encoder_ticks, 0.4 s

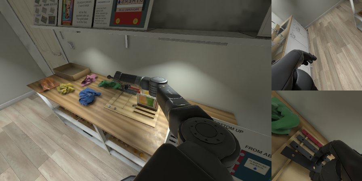R joints 74 40 -80 56 43 -78 85, 614 -449 88, -2 -1 -100, 44 -90 0, 17, tips 14 29 124, 24 61 125, 7 62 125, -10 43 56, -22 42 51. L joints 101 94 -61 141 83 -105 70, 277 381 343, 0 0 -100, -87 -50 0, 96, tips 15 12 123, 21 -106 124, 4 -106 125, -13 -107 122, -28 -104 102. Torso joints 376. Base. Head -43 39. Camera 55 -59 620, 57 -54 -62, -68 -73 0
2885,2508,1143,2685,2533,1158,3014,17,14,29,124,24,61,125,7,62,125,-10,43,56,-22,42,51,3194,3117,1349,3652,2998,848,2849,96,15,12,123,21,-106,124,4,-106,125,-13,-107,122,-28,-104,102,376,0,0,2048,1557,2486

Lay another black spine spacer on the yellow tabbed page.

2959,2629,1176,2908,2578,1061,2858,2,16,42,121,23,55,124,6,55,123,-10,43,56,-21,41,52,3195,3117,1350,3652,2998,848,2849,96,15,12,123,21,-106,124,4,-106,125,-13,-107,122,-28,-104,102,376,0,0,2048,1559,2486
